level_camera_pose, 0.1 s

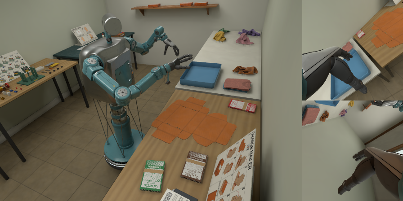R 203 509 1184, 93 -18 -31, 28 -20 94, 96, tips 15 -12 123, 21 106 124, 4 106 125. L 117 621 1650, 0 100 0, -91 0 41, 96, tips 15 12 123, 21 -106 124, 4 -106 125. Base. Camera 1686, -5 55 83, 100 9 0
R551627546593482469528480594096t500500500i500500500m500500500 L529655663500600500409500541096t500500500i500500500m500500500 B500500500

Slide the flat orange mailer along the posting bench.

R551647520578528444561452562096
